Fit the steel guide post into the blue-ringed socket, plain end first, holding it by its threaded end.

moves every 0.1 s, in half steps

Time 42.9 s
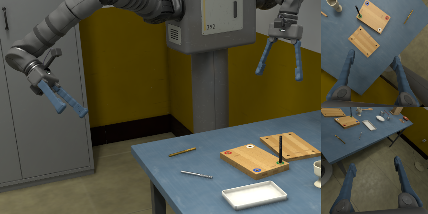C518 R427622612565557450472457414124e453537647 L584616652482596479422499563124e622497722

hold
R503500503500496500500
R506500506501488501500
R515500513501472504500
R524498524503452509500
R532498533506432511500
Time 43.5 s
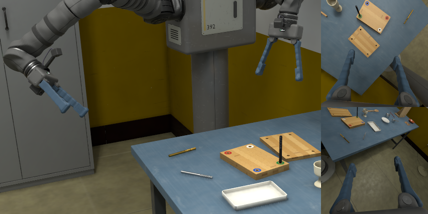C518 R429622614570559459483457411124e452537647 L584616652482596479422499563124e622497722

R535496541506418514500
R535496544506410514500
R532496547504406516500e501484504
R528496546504404516500e511486500
R524498541504402516496e524488493
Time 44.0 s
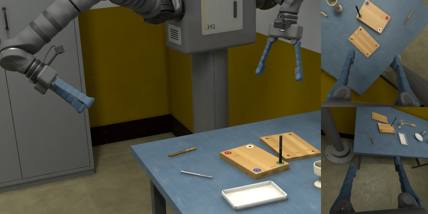C518 R435621623574567505541461417124e451534649 L584616652482596479422499563124e622497722

R518498536503402517500e540492486
R515498530503402517492e554492481
R510498524503404517500e567492477
R505500520503404517490e584496474
R501502513501404516500e602502470
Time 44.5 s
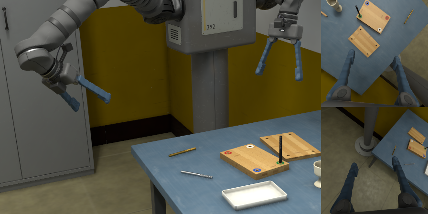C518 R438621629547574549587470461111e462532645 L584616652482596479422499563124e622496722

R499502507501404516493e625510467
R497502500503402514500e637512472
R493502493504402516493e649516477
R492504486503402514500e644512490
R489504480501404516492e639502501
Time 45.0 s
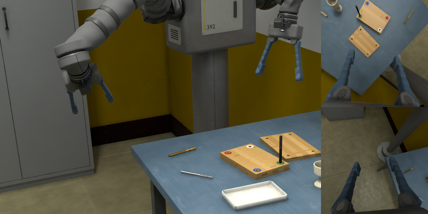C518 R437622629499576566595479525097e488534640 L584616652482596479422499563124e622496722

R489506474500404514500e630492512
R490506467500404514492e624486524
R492508460501402513500e619484529
R493508456501402513492e613482535
R496510453501402513500e607482541
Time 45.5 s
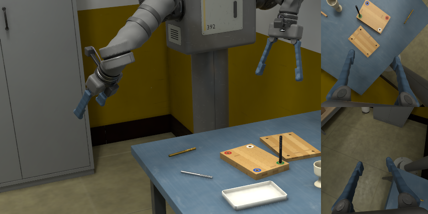C518 R435623622453573549560486579073e512532644 L584616652482596479422499563124e622497721

R502510451500402511492e599480543
R508510448501402510500e590480546
R513510445501402507493
R522512442504402504500
R529512441506402503493
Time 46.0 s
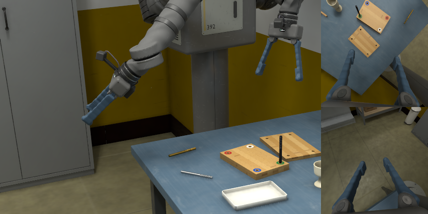C518 R436625612428569508498486599058e529528653 L584616652482596479422499563124e622497721

R540512441508402500500
R550512442510402499493
R558510443513402496500
R568508444516404493495
R577508447518406493500
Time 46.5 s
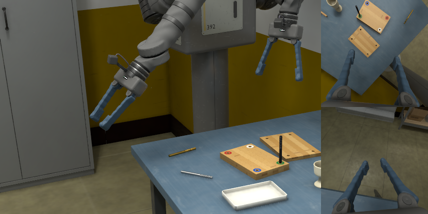C518 R445627602435570470442480579039e535524659 L584616652482596479422499563124e622497722

R585508453521406493496e469452511
R594508458524408493500e460450508
R602508464526408495500e449444508
R611510473528410495500e438440508
R618514477530412496500e424438505
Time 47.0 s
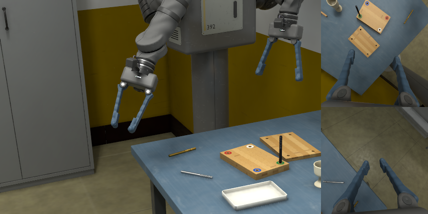C518 R463629593465579450407474525035e528514661 L584616652482596479422499563124e622497722

R622520481531414497500e426450502
R625526484531418497497e458476497
R626534486531422500497e503512492
R626546488535426502500e554550489
R627560493538428505500e588584487
